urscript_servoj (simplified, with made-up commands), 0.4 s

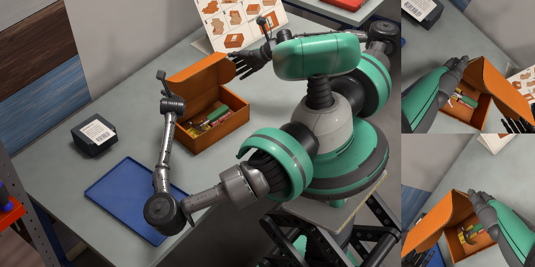R joints 63 78 -51 135 65 -49 139, 496 -133 998, 33 88 -33, 66 -47 -59, 29, tips 55 104 74, 26 143 97, 4 153 102, -18 144 99, -40 123 85. L joints 66 56 -51 120 71 -56 119, 525 44 998, 7 -94 -33, -76 -26 60, 30, tips 56 -104 74, 26 -143 96, 5 -153 102, -18 -145 97, -40 -123 85. Torso joints 201. Base. Camera -451 953 2140, 51 -50 -70, -74 -67 -6
right: servoj([1.0958, 1.3689, -0.8925, 2.3542, 1.1282, -0.8546, 2.4176])
right: rq_move(177)
right: set_thumb([0.055, 0.104, 0.074])
right: set_index([0.026, 0.143, 0.097])
right: set_middle([0.004, 0.153, 0.102])
right: set_ring([-0.018, 0.144, 0.099])
right: set_little([-0.040, 0.123, 0.085])
left: servoj([1.1462, 0.9706, -0.8949, 2.0950, 1.2456, -0.9744, 2.0691])
left: rq_move(176)
left: set_thumb([0.056, -0.104, 0.074])
left: set_index([0.026, -0.143, 0.096])
left: set_middle([0.005, -0.153, 0.102])
left: set_ring([-0.018, -0.145, 0.097])
left: set_little([-0.040, -0.123, 0.085])
set_torso([0.201])
set_base([0.000, 0.000, 0.0000])

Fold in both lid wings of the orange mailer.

right: servoj([1.0414, 1.4360, -0.9035, 2.4216, 1.0603, -0.6986, 2.3953])
right: rq_move(178)
right: set_thumb([0.056, 0.104, 0.075])
right: set_middle([0.004, 0.154, 0.101])
right: set_ring([-0.018, 0.142, 0.100])
left: servoj([1.0847, 1.0097, -0.8809, 2.1440, 1.2791, -0.8590, 1.9445])
left: set_thumb([0.056, -0.104, 0.075])
left: set_index([0.027, -0.143, 0.097])
left: set_ring([-0.017, -0.143, 0.099])
set_base([0.000, 0.000, 0.0001])
